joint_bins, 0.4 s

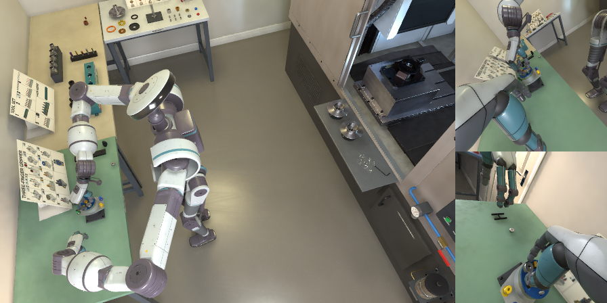R joints 85 35 -99 122 40 -64 69, 536 59 157, -1 1 -100, 86 51 0, 15, tips 16 33 154, 28 80 155, 9 56 88. L joints 110 70 -121 106 126 -51 -70, 543 328 194, 1 0 -100, -7 100 0, 108, tips 21 6 153, 30 -122 155, 6 -122 155. Torso joints 569. Base. Camera -76 993 1805, -11 -52 -84, -96 28 -5

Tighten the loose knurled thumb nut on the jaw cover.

128 128 128 128 128 128 128 0 126 137 127 131 119 127 128 128 128 128 128 128 128 128 128 128 231 128 128 128 128 128 128 128 128 128 128 128 128 128
